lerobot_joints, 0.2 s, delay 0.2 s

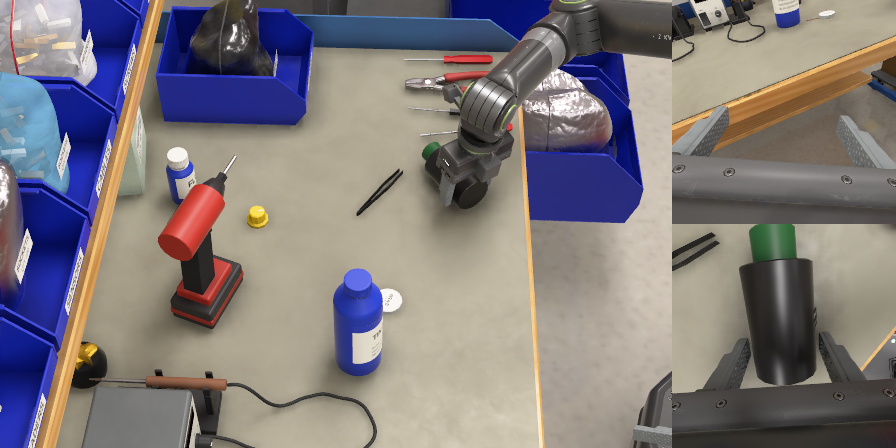R joints 4 67 105 60 -102 -67, 396 -530 29, -2 -14 -99, -99 17 0, 69. L joints 20 -10 90 52 -69 104, 584 -40 28, 42 -85 -31, -90 -34 -27, 110. Torso joints 701. Camera 1332 245 1387, -41 -49 -77, -75 66 -2
{"right_j1.pos": 3.6, "right_j2.pos": 66.5, "right_j3.pos": 105.2, "right_j4.pos": 60.5, "right_j5.pos": -102.4, "right_j6.pos": -66.6, "right_grip.pos": 63, "left_j1.pos": 20.2, "left_j2.pos": -9.8, "left_j3.pos": 89.7, "left_j4.pos": 51.7, "left_j5.pos": -68.6, "left_j6.pos": 103.6, "left_grip.pos": 100, "t1.pos": 700.6}

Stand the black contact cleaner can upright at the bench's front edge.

{"right_j1.pos": 0.1, "right_j2.pos": 72.1, "right_j3.pos": 98.7, "right_j4.pos": 76.4, "right_j5.pos": -91.2, "right_j6.pos": -71.3, "right_grip.pos": 63, "left_j1.pos": 20.3, "left_j2.pos": -9.8, "left_j3.pos": 89.7, "left_j4.pos": 51.8, "left_j5.pos": -68.6, "left_j6.pos": 103.6, "left_grip.pos": 100, "t1.pos": 700.6}
